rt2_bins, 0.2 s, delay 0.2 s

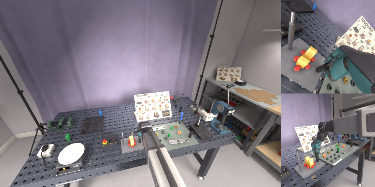R 726 85 939, -4 -2 -100, 99 12 -4, 17, tips 15 31 122, 24 62 123, 6 63 123, -8 29 64, -17 31 56. Base. Camera 45 161 1720, 88 -11 -47, -12 -99 0

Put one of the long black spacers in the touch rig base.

0 128 128 128 128 128 128 202 128 127 128 129 129 128 129 129 128 129 128 127 130 128 128 128 128 128
